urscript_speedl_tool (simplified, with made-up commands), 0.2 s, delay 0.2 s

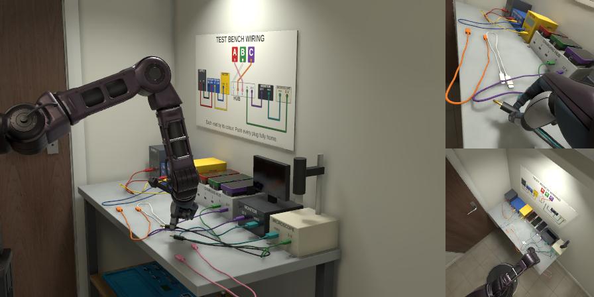R -133 475 1350, -30 95 8, 26 0 96, 1, tips 13 29 104, 13 48 106, 6 38 53, -8 34 48, -18 34 43. Base. Camera 523, 0 19 98, 100 0 0

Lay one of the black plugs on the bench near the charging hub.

speedl(in_tool([0.159, 0.133, -0.054, -0.25, 0.04, 0.64]), a=5)
rq_move(255)
set_thumb([0.005, 0.020, -0.005])
set_index([0.006, -0.018, -0.008])
set_middle([0.000, 0.000, 0.000])
set_ring([0.000, 0.000, 0.000])
set_little([-0.002, 0.008, -0.002])
set_base([0.000, 0.000, 0.00])
